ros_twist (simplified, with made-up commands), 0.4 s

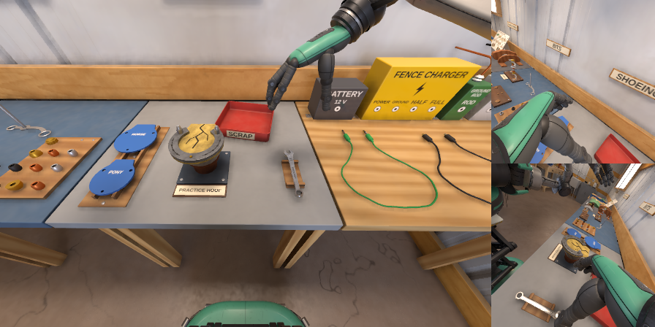R 517 -117 199, -19 3 -98, 2 100 2, 96, tips 15 -12 123, 21 106 124, 4 106 125, -13 107 122, -28 104 102. L 463 241 390, 68 -43 -60, -56 -83 -4, 96, tips 15 12 123, 21 -106 124, 4 -106 125, -13 -107 122, -28 -104 102. Base. Head 0 34. Camera 183 0 372, 68 0 -73, 0 -100 0

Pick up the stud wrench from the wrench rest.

right_twist: {linear: {x: -0.007, y: -0.008, z: 0.003}, angular: {x: -0.04, y: 0.03, z: 0.02}}
right_gripper: {position: 0.096}
right_thumb: {thumb_x: 0.000, thumb_y: 0.000, thumb_z: 0.000}
right_index: {index_x: 0.000, index_y: 0.000, index_z: 0.000}
right_middle: {middle_x: 0.000, middle_y: 0.000, middle_z: 0.000}
right_ring: {ring_x: 0.000, ring_y: 0.000, ring_z: 0.000}
right_little: {little_x: 0.000, little_y: 0.000, little_z: 0.000}
left_twist: {linear: {x: 0.000, y: 0.000, z: 0.000}, angular: {x: 0.00, y: 0.00, z: 0.00}}
left_gripper: {position: 0.096}
left_thumb: {thumb_x: 0.000, thumb_y: 0.000, thumb_z: 0.000}
left_index: {index_x: 0.000, index_y: 0.000, index_z: 0.000}
left_middle: {middle_x: 0.000, middle_y: 0.000, middle_z: 0.000}
left_ring: {ring_x: 0.000, ring_y: 0.000, ring_z: 0.000}
left_little: {little_x: 0.000, little_y: 0.000, little_z: 0.000}
cmd_vel: {linear: {x: 0.000, y: 0.000}, angular: {z: 0.000}}
head: {pan: 0.00, tilt: 0.00}
